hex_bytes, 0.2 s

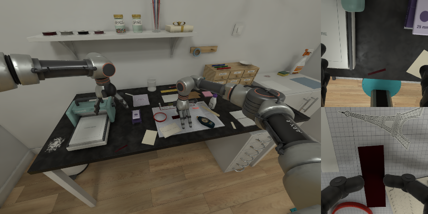R 131 536 578, 0 100 1, 25 1 -97, 24, tips 0 -22 129, 23 102 129, 0 19 130, -23 102 130. L -257 393 488, 0 100 0, 98 0 21, 126, tips 0 76 145, 23 -74 147, 0 -74 147, -23 -74 147. Camera 572, 0 62 79, 100 0 0

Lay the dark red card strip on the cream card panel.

8057FC7EE800800800D3D800800800800800800800800800800800800800800800800800800000800800800800800800800800800800800800
